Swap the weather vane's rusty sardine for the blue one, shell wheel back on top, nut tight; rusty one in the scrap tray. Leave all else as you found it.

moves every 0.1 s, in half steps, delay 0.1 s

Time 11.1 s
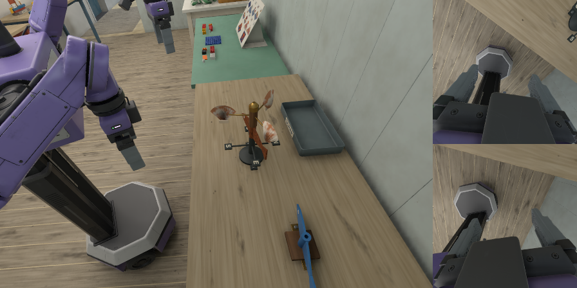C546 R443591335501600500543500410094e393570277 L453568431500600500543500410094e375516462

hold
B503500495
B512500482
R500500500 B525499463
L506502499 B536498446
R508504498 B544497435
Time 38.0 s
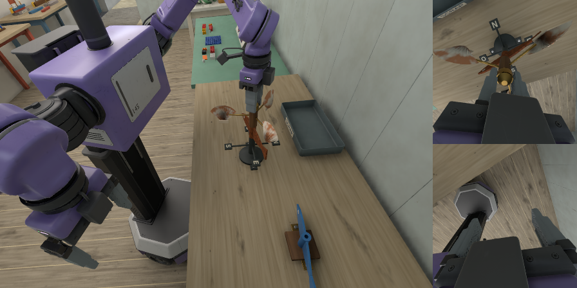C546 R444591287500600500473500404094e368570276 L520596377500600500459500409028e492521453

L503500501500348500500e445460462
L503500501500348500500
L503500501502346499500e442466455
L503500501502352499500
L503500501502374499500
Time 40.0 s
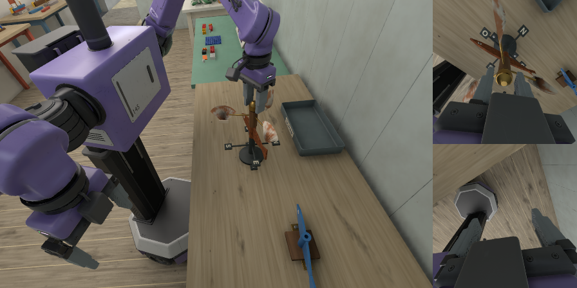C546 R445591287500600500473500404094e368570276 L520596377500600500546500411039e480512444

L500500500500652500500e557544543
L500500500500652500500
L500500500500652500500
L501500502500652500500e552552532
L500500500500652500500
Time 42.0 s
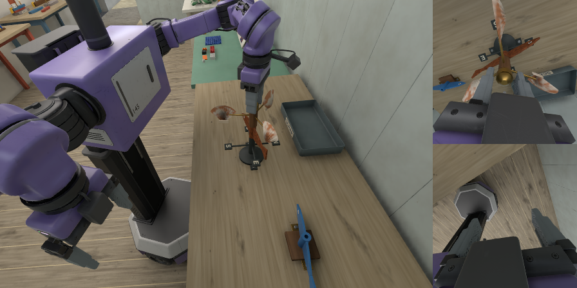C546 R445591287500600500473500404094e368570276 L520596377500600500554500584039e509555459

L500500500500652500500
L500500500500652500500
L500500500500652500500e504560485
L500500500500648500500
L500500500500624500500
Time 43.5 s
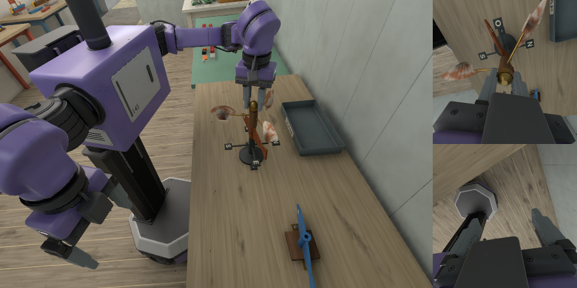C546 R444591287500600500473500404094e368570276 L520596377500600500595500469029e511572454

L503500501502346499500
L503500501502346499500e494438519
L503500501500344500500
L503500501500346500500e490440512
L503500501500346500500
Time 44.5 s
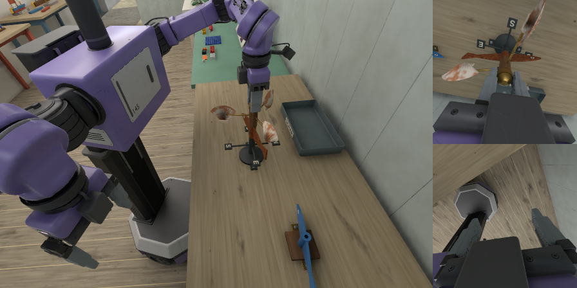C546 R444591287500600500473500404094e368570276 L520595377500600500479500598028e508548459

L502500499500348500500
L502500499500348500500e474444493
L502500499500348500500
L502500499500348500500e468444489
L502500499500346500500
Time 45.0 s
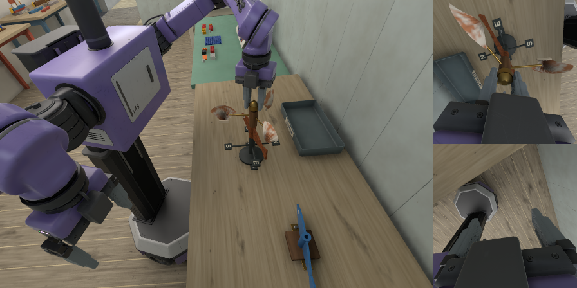C546 R444591287500600500473500404094e368570276 L520595377500600500405500532028e503536459

L502500499500346500500e464446482
L502500499500346500500
L502500499500348500500e460446478
L503498501500348500500
L503498501500348500500e453450470
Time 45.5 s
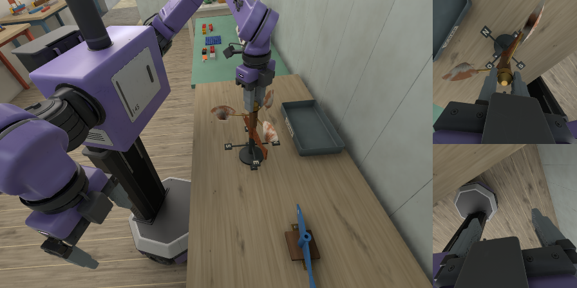C546 R444591287500600500473500404094e368570276 L520595377500600500425500433028e495525455

L503498501500348500500
L503498501500348500500e448456463
L503498501500348500500
L503498501500348500500
L503496501500348500500e441464453
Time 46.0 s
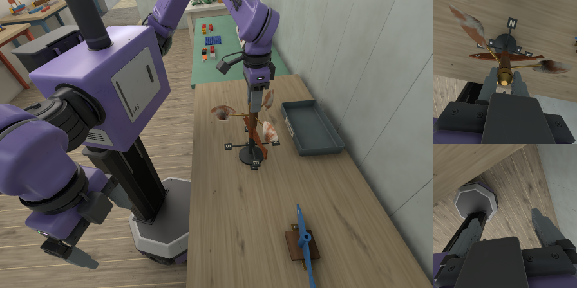C546 R444591287500600500473500404094e368570276 L520595377500600500520500402028e485515449

L503496501502352499500
L503496501502374499500
L503496501502404499500e462486468
L503498501501442497500
hold
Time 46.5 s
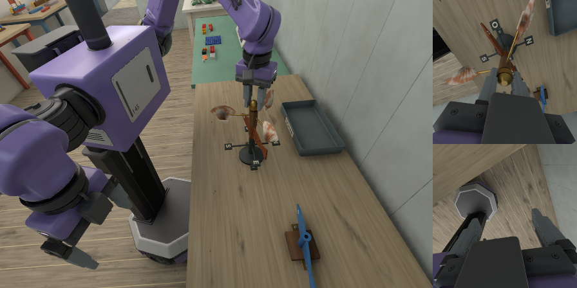C546 R444591287500600500473500404094e368570276 L520595377499600500588500453028e474509440

hold
L503500501500498500500
hold
hold
R509498509500494500460 L503488501
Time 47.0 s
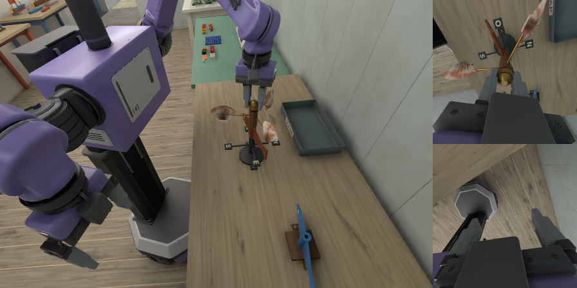C546 R444591287500600500473500404094e368570276 L520595377500600500592500461028e473509439

R520496521500488500460 L503472501
R538494546500476500460 L502446504
R556494568500464500480 L504430507
R573496589500452500500 L504430522
R584496601500444500500 L512440541
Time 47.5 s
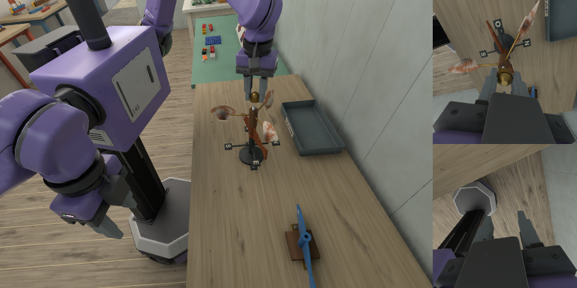C546 R451590294500600500487500401044e375569272 L521587377500600500592499461028e471508440

R590498609500440500500 L521464572501502502500e498488559
R595498614500438500500 L530484599501504502500e504490574
R594498616500438500500 L537504623e505492587
R594498616500438500500 L539514632500504500500e503496590
R593498614502438499500 L539526637e504502588
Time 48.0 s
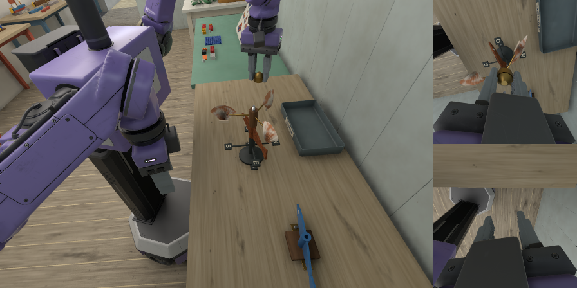C546 R469590315500600499527500404044e405566266 L526581393500600500591500459028e470505452

R592500613501436497500 L538538635500504500500e506508584
R594500612501436497500 L538552631e510514578
R595500614501436497500 L538564624502504499500e516520572
R595500614502438499500e636494575 L535580614502504499500
R595500614502438499500e624494583 L530592606
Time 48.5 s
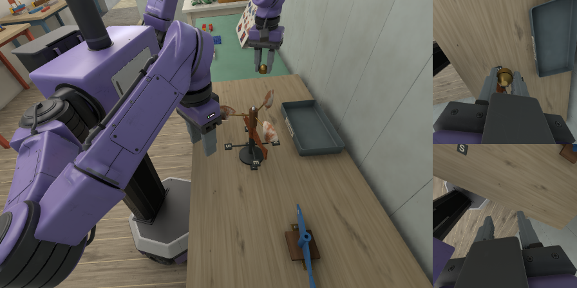C546 R487590337500600499565500424044e437565273 L533590419500600499590500457028e472507469

R594500612502438499500e613488591 L526606592500504500500
R594500612499438498500 L522616581
R594500612499438498500e596492606 L520624566500504500500
R594500612501438497500e588500613 L516632555
R589500606501442497500e573496611 L513636543502504499500
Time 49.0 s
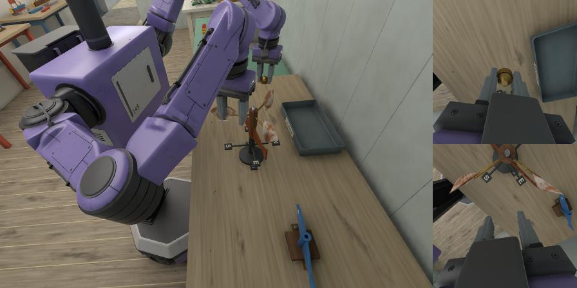C546 R506590359499600499591500458044e461563291 L539612437500600499589500455028e479514478

R581502596501446497500e558496603 L507638532
R563502573501458497500e542498584 L504634522
R546500551501470497500e525494559 L502622513499502498500
R527498527e515500535 L501596506
Re504496513 L501566502
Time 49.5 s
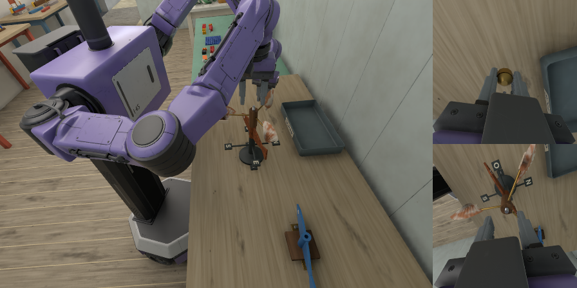C546 R519590376500600499599500488044e472562311 L540639442500600500588500453028e491524477

L500536500500502500500
L499516498
R500500500500500500500
R500500500
hold
hold
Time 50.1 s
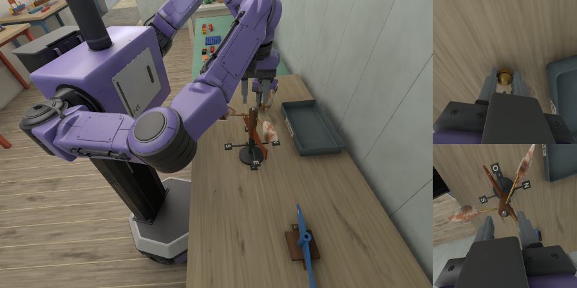C546 R520590377500600500599500489044e473561313 L540646442500600500588500453028e495528475

R499506498
R499514498
R499528498
R500538500 L500500500
R500546500e503540496 L500506500
R500546500 L500512500
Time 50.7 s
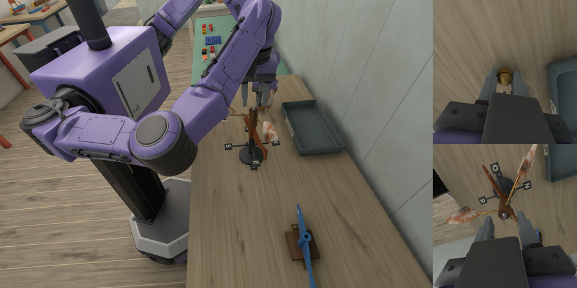C546 R520593376500600500599500489044e473563312 L540646442500600500588500453028e495528475

R500542500 L500518500
R498532501 L500520500
R498520501 L500516500
hold
hold
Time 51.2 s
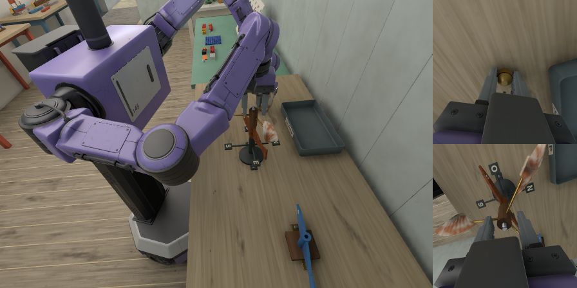C546 R520601377500600500599500490044e473570311 L540649442500600500588500453028e497530474

R499500498500500500460 L500500500500500500520
R500500500500500500460
R500500500500500500464
hold
hold
hold
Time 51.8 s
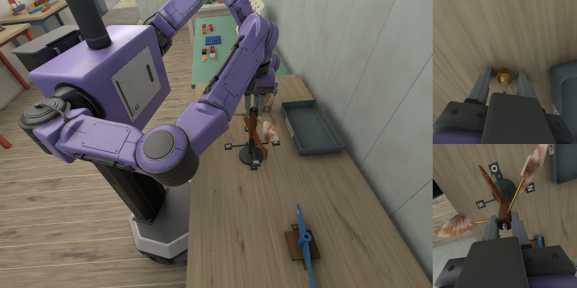C546 R520601377500600500599500490025e473570311 L540649442500600500588500453048e497530474

R500486500
R500470500
R500442500e501460506
R500416500e497440508 L498498501
R500396500e495426512 L498488501500506500500
R499388498e492416515 L497472499500514500500
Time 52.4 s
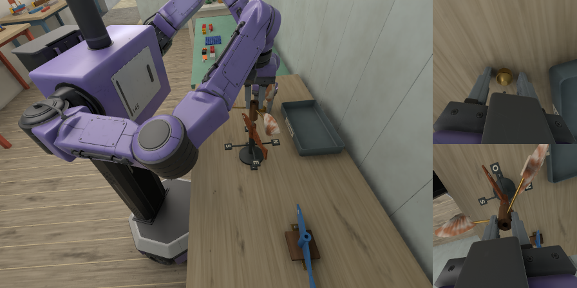C546 R520592377500600500599500489025e473565312 L540649442500600500588500453048e497530474

R497390495e483408511 L498442496500530500500
R494402487e478412504 L498414492500546500492
R484426468e472434480 L497388486500560500500
R474448444e465460453 L496370478500568500500
R461472412e457484423 L491364469500574500500
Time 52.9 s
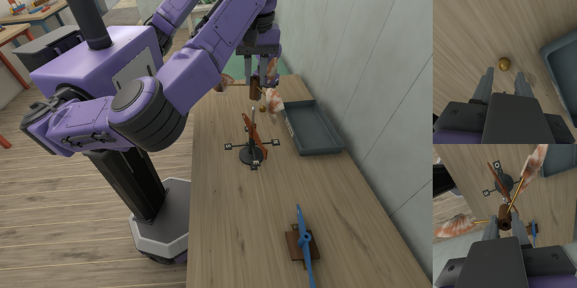C546 R519573374500600500599500490025e470548313 L540635441500600500573500431040e491526479

R451486388e444498401 L489364456500576500500
R443496372e429500390 L487368442500578500500
R442502366e415500388 L482376428500578500500
R439510365e409508394 L479386414500576500500
R439522365e408522401 L476398403501576502500
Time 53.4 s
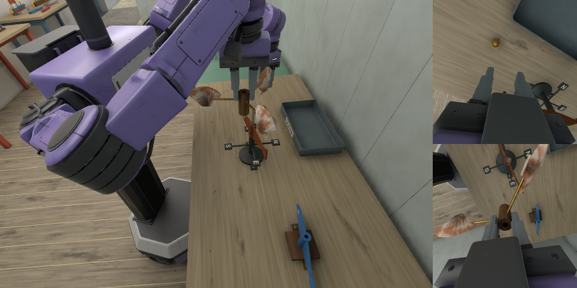C546 R509571352501600500599499490025e459546295 L538609431501600499529499404040e483520485

R441538369 L472412391501576502500
R445554371 L470424383501576502500
R451576384 L469438375500576500500e521494436
R455594397 L468450369500576500500e527500428
R462614416 L466464365498578501500e531506420
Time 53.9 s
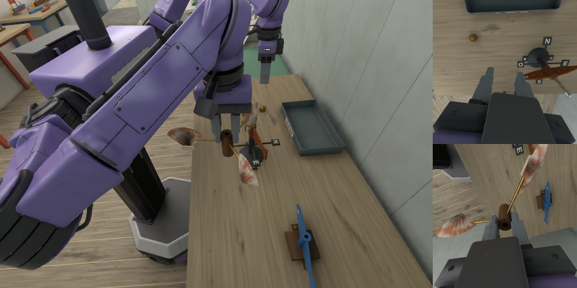C546 R498580327501600500599499490025e440554277 L532592409500600500476500403040e484517476

R471626434 L467474362498578501500e532510412
R479636453 L466484360498576501500e531516406
R485642470 L467490362500574500500e530522403
R491646482 L469500375500568500500
R496646493e476566496 L473510393498560501500
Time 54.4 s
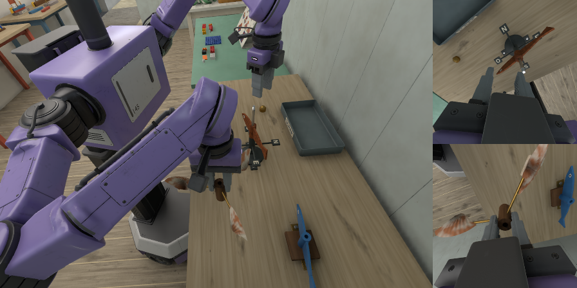C546 R493606315500600500599500489025e427569269 L526588382500600501431500428040e490519459

R499638498e479558497 L479530421497552499500
R498626501e482554500 L487550448497548499500
R499598503 L493576472497548499500
R499570503 L498590487498550501500
R501538502 L498582496500544500500
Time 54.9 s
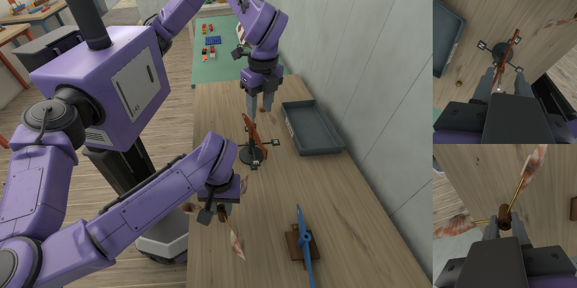C546 R493632314500600500599500489025e423581268 L522596368500600500409500458040e495526447

L500562500500534500500
L498536501
hold
hold
hold
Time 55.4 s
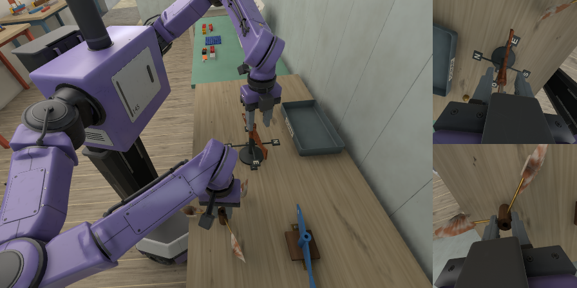C546 R493635315500600500599500490025e423583269 L522606368500600500403500475040e499531446

hold
L500506500500500500488
L500516500
L500530500e510516502
R500500500 L501540502
R500506500 L501546502
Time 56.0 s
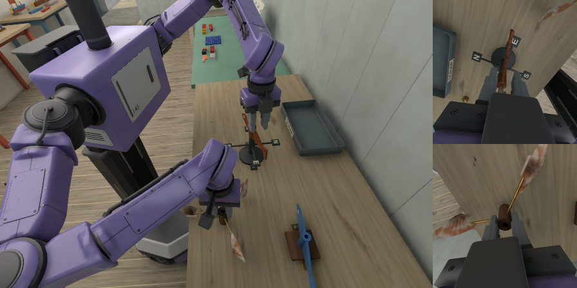C546 R493635315500600500599500490025e423582269 L522609368500600500403500475028e499532446

R500514500 L501546502
R500520500 L498540501
R498520501 L498532501
R500514500 L500520500
hold
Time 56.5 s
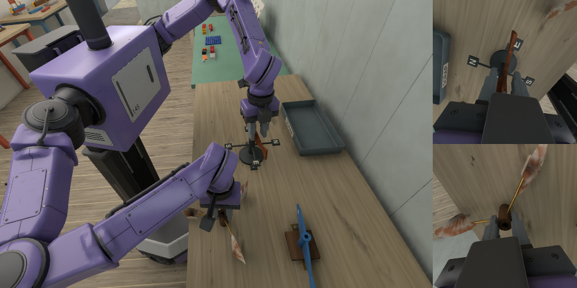C546 R493638314500600500599500490025e423583269 L522617368500600500403500475028e501536445

R500502500
R500500500500500500519 L498500501500500500472
hold
hold
L500500500
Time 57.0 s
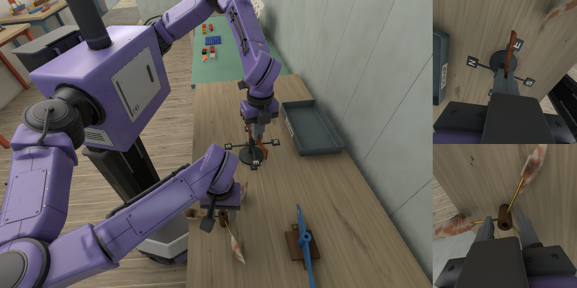C546 R493639314500600500599500490044e423584269 L522618368500600500403500475004e502536445

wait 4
L500486500
L500470500
L500440500e490480512
L500412500e484470513
L500390500e479464513
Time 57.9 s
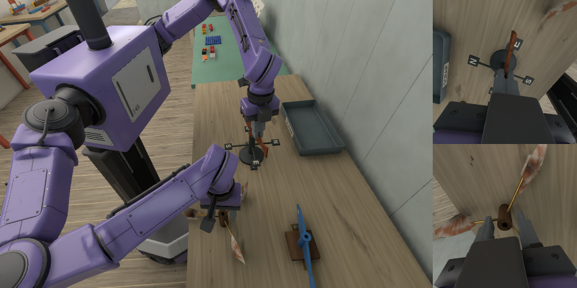C546 R493639314500600500599500490044e423584269 L522615368500600500403500475004e501535445

L500380500
L500376500
L500378500
L500382500
R498498501 L501392502e477472498
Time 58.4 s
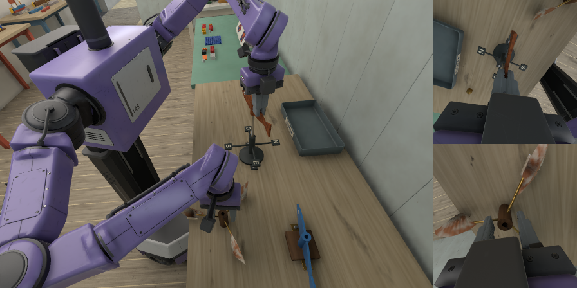C546 R493639314500600500599500490044e423584269 L522592368500600500403500475004e496527447

R498488501 L511416508e485482501
R501472502 L526442516500502500500
R507444501 L552468532500504500500
R517422498e516482501 L580484547500506500500
R538414495 L603496563500508500500
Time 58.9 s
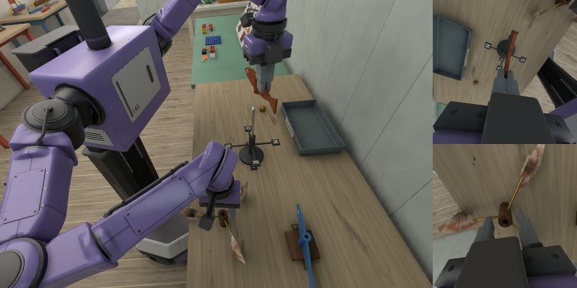C546 R493635314500600500599500489044e423582269 L525576370500600500403500476004e493523447

R561422492 L619504572500508500500
R590444488 L625514576500510500500
R614466486 L626524578500508500500e535550512
R631486481 L623542575502510499500e537558506
R640498481 L616560572501510497500
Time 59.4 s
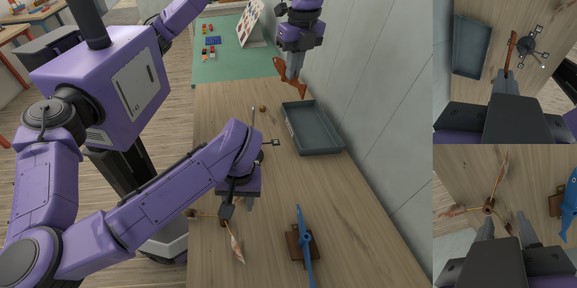C546 R506621313500600500599500490044e434579272 L548577383499600499402499482004e498530451

R644508479e604512569 L604582564501510497500
R642516480e602514579 L590600555499508498500
R631526481e593516583 L572618545500508500500
R613536484e580512581 L555632533500508500500
R579540487e555514562 L538642523502510499500
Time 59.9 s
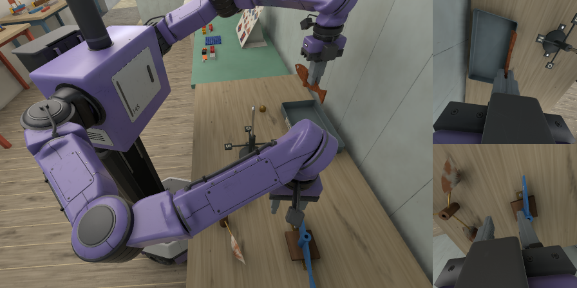C546 R534622309499600500599501490044e454580285 L568593396499600499401499488004e505543451

R547538492 L522646513501510497500
R521526494 L512640505501510497500
R507516496 L503628501499508498500
L499602498500506500500
L496572497500504500500
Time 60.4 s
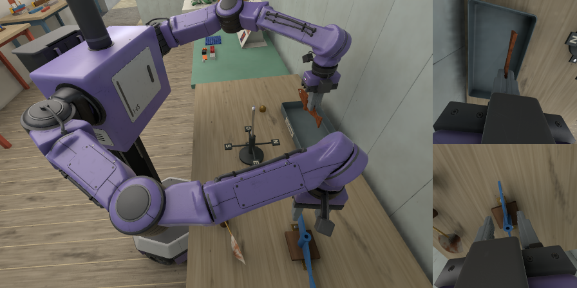C546 R544629307500600500599500490044e462582294 L574620399500600500400500494004e509555452

L497540499
L497518499
hold
hold
hold
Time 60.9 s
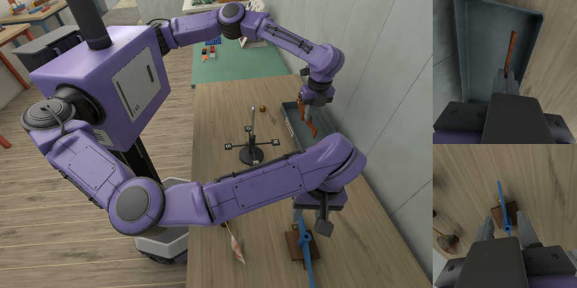C546 R544629307500600500599500490044e462583294 L573630399500600500400500496004e510559451

R500506500500500500484 L500508500
R499514498 L500516500
R498528496 L500530500
R498538496 L500538500e501524502
R500544496 L500544500
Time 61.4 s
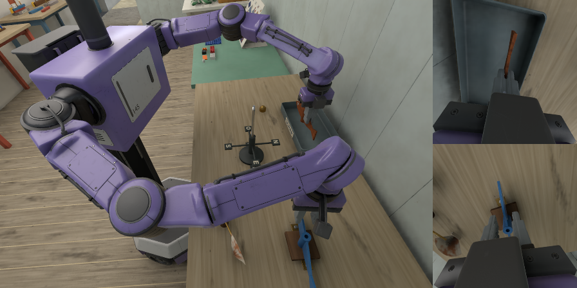C546 R544632307500600500599500490028e461583294 L574633399500600500400500496004e510560451

R499544498 L500546500
R500538500 L500540500
R500528500 L498534501
R500518500 L498520501
hold
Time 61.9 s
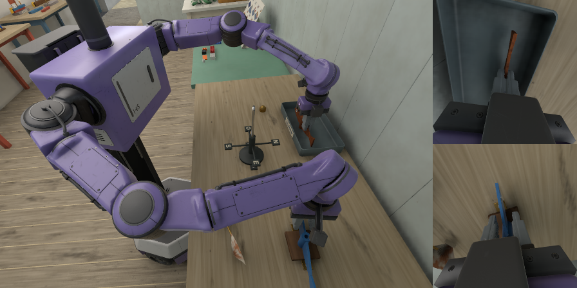C546 R544639306500600500599500490028e461586294 L574641399500600500400500496004e511565450

L500502500
R498500501500500500472 L500500500500502500530
hold
hold
L500500500500500500500
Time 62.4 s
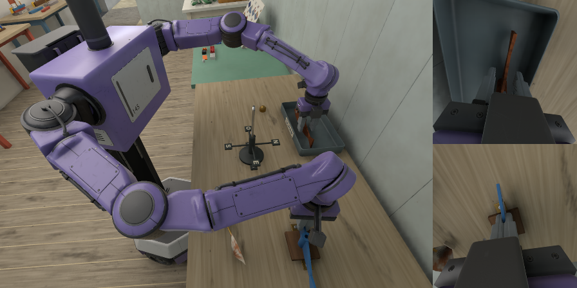C546 R544640306500600500599500489004e461587294 L573642399500600500400500497034e511566450

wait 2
R500486500 L500488500
R500468500e499492498 L498472501500500500540
R500432500e500478496 L497448504500500500540
R500400500e504462496 L493432508500496500537
R497370504e506446495 L487434518500482500500
R496356511e511432499 L477448530500462500500
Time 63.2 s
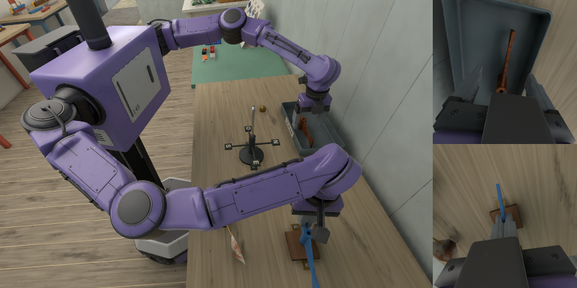C546 R544632306500600500599500489004e461584293 L573636399500600500400500496079e511562452

R494350523500500500500e511430504 L468468543500436500500
R489352537 L460482554500414500500
R482360558 L454494561500398500500
R476372577 L450498565500392500500e479452571
R470390597 L450500565498390501500
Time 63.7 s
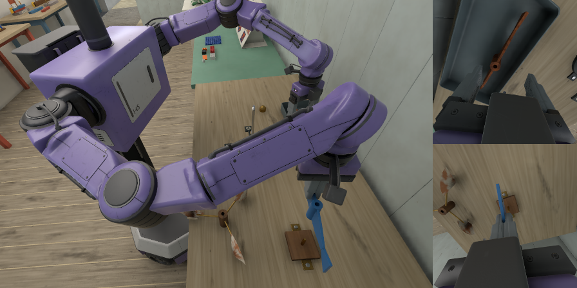C546 R543604311501600500599499489004e463570294 L567629407501600500410501456079e508552463

R465408614e509440522 L450502565498390501500
R462432629e514450529 L450502565499390503500
R459452637e513462530 L450504565501390502500
R458470644e516464537 L450504565501390502500
R457484647e518472540 L450506565501390502500
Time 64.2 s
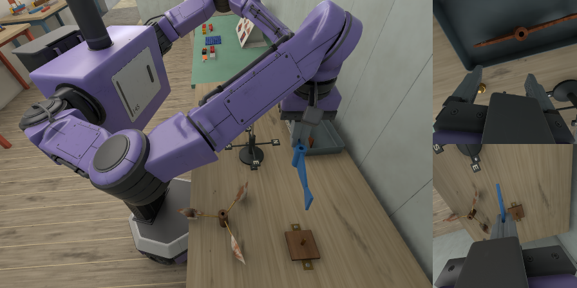C546 R536586333501600500599499489004e465558298 L558629420500600500466500406079e503542475

R456494649e521476547 L450508565500390500500
R456498649e525480555 L452508564500390500500
R455500648e527480563 L452512564500390500500
R456500645e525480568 L453514562501390502500
R460500634e524484571 L455520558499396503500
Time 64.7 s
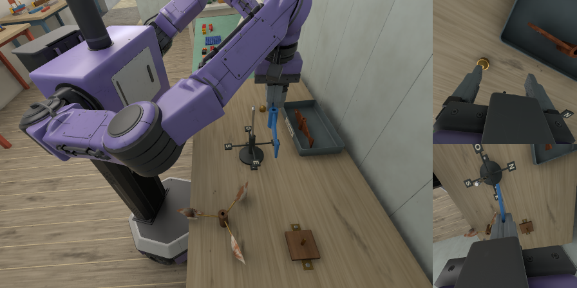C546 R528584363500600500599500489004e469553307 L548631433501600500539500408079e495533483

R465500618 L462524550501404502500
R474504587 L473526536500426500500
R482510554 L484522521500446500500
R490510525 L491516509500470500500
hold
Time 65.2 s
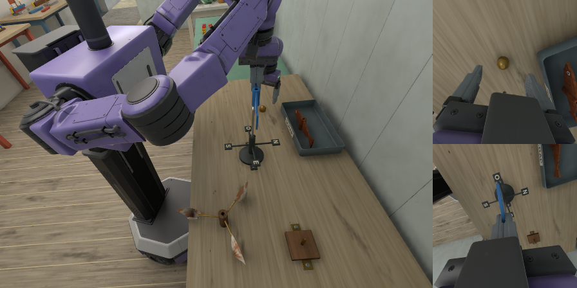C546 R521585385500600500599500489004e473551319 L541636442500600500585500447079e491528484

hold
R500500500
hold
hold
R500502500
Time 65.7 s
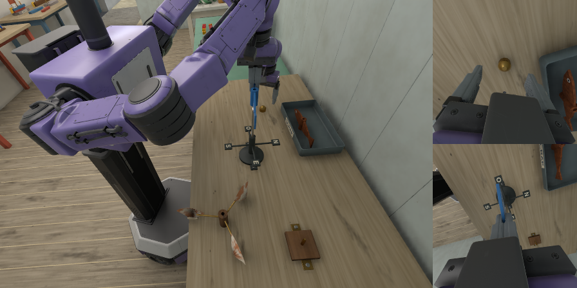C546 R521586386500600500599500489004e473551319 L541637442500600500588500453079e491527483

R500506500
R500510500
R500512500
R500512500
R500512500
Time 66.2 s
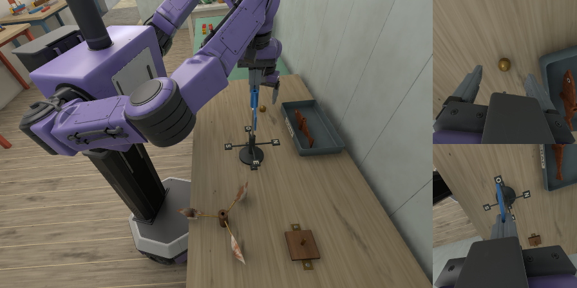C546 R521588386500600500599500489004e473552319 L541637442500600500588500453079e491527483

R499512498
R499512498
R499512498
R500514500
hold
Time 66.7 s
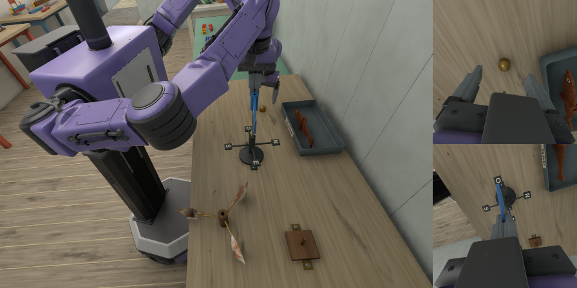C546 R521590386500600500599500489004e473553319 L541637442500600500588500453079e491527483

R500498500
hold
R500498500
hold
hold
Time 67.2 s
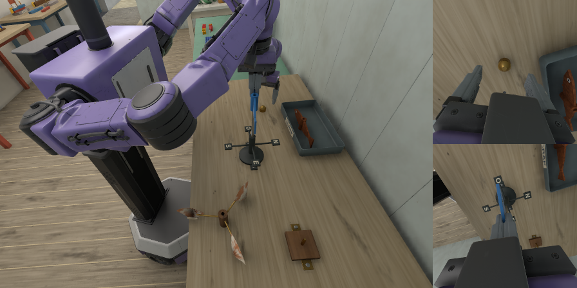C546 R521590386500600500599500489004e473553319 L541637442500600500588500453079e491528483

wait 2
R498500501
hold
R498502501
R498504501
hold
R497502499
hold
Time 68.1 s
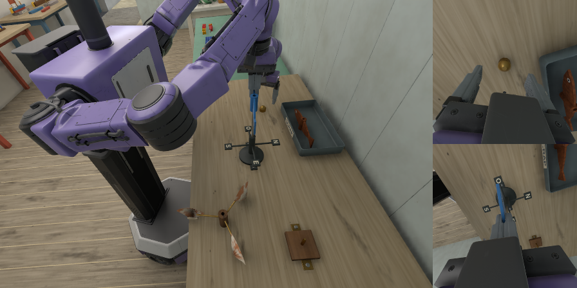C546 R521591386500600500599500489004e473553319 L541637442500600500588500453079e491527483

R499500498
R500500500
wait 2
R500506500
R500516500
R499536498
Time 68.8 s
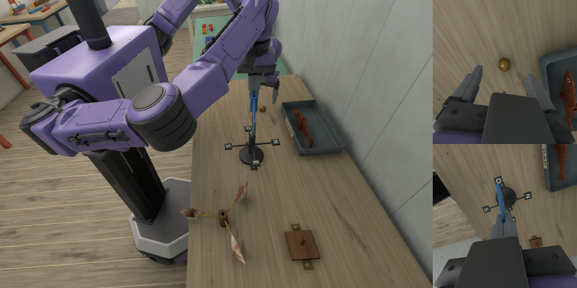C546 R521592386500600500599500489004e473554318 L541637442500600500588500453079e491527483

R500556500
R500574500e507550492
R500584500e508560494
R502586499
R499584498
